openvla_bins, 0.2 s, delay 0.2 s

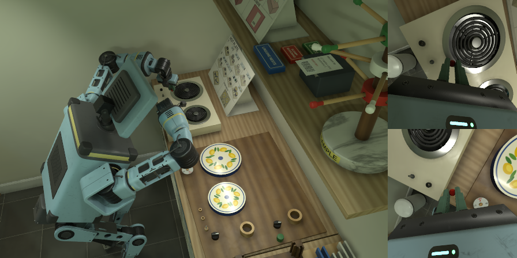R -76 -3 1854, 25 46 85, 80 39 -45, 14. L -126 -233 2087, 18 44 88, 93 21 -30, 13. Base. Camera 1420, -6 -71 -70

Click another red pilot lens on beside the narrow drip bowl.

128 128 128 128 128 128 1 128 128 128 128 128 128 0 128 137 135
